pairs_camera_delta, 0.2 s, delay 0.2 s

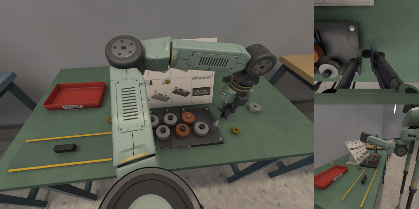R 276 38 549, -1 66 75, 99 -7 8, 19. Base. Head -7 49. Camera 495, 0 -66 -75

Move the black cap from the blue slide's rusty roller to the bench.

position x=+33 y=+23 z=+30 rotation rx=+0.3 ry=+0.4 rz=-0.4 grip=-9 | base forward=+0 left=+0 turn_left=+0.0
